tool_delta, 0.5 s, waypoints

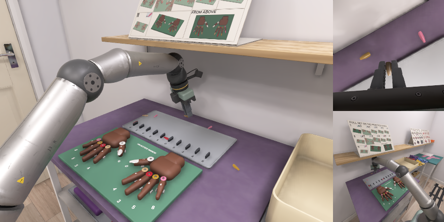R 83 368 770, 28 95 13, 43 0 -90, 11. Base. Camera 414, -1 42 91, 100 2 0

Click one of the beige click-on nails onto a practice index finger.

R328553435511499465497 B500500500
